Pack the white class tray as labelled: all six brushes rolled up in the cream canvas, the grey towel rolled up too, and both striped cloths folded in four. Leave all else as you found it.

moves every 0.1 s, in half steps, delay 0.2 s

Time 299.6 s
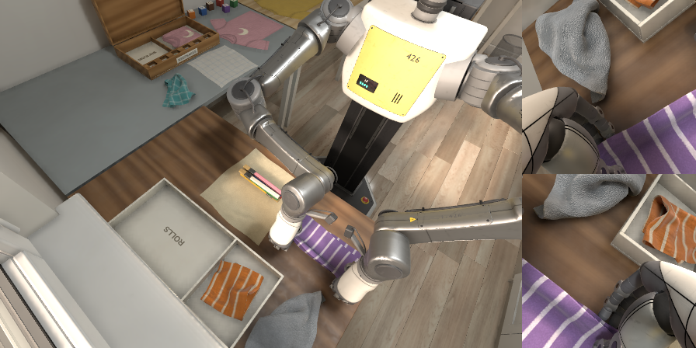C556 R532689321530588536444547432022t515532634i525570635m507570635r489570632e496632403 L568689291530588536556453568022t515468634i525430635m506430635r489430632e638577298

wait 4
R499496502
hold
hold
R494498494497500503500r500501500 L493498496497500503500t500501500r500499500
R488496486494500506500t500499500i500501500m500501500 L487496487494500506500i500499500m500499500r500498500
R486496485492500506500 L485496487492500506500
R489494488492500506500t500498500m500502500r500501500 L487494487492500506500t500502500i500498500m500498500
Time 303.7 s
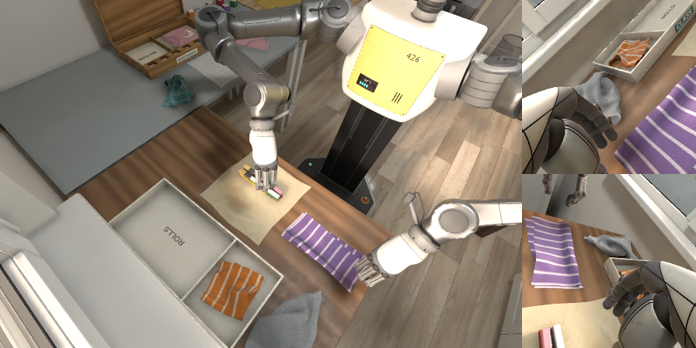C556 R511662356500600500509500400059t512513634i525588635m506589635r489589632e466610460 L578670293500600500586500551040t514477634i525421635m506421635r489421632e677575301

hold
L502498501
hold
hold
L501498503
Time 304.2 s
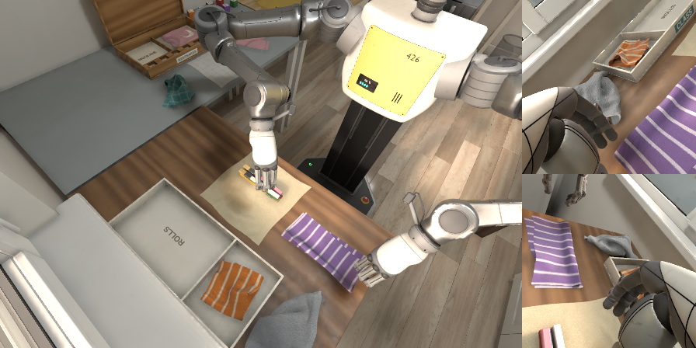C556 R511662356500600500509500400059t512513634i525588635m506589635r489589632e466610460 L578670293500600500586500551040t514477634i525421635m506421635r489421632e677575301

hold
L504502506500492500500t500499500i500501500
L508510509500478500500
L510516514497468501500r500501500
L510516514497464501500t500494500i500502500m500502500
L510516514500466500500t500499500i499500500m500501500e478516491
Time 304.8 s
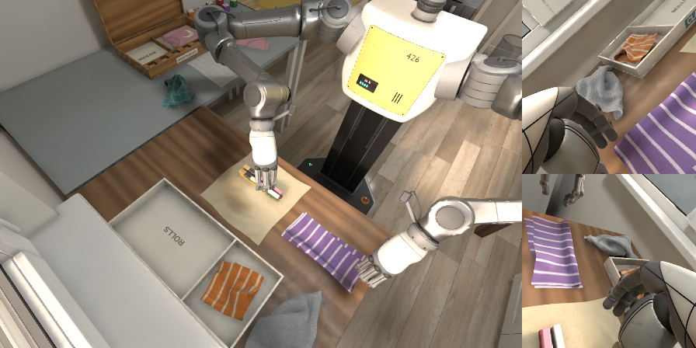C556 R511662356500600500509500400059t512513634i525588635m506589635r489589632e466610460 L580672295500600500578500563039t514476634i525422635m506421635r489421632e677578300

L510516514500468500500t500495500i500503500m500502500e471512491
L508516513498470499500t500502500i500501500r500501500
L508516513498472499500
L509516511500472500500t500502500r500501500
L509514511500474500500
